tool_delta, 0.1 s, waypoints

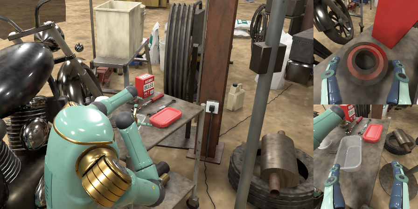R -52 626 1079, 22 52 82, 97 0 -26, 83, tips 0 -50 97, 0 49 97. L -106 734 1516, -2 59 81, 100 0 2, 83, tips 0 51 95, 0 -49 97. Camera 1450, 1 45 89, 100 -3 0

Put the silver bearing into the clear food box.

R500500500500500500500t500500500i500500500 L499500502500500500493t500494502i500511503
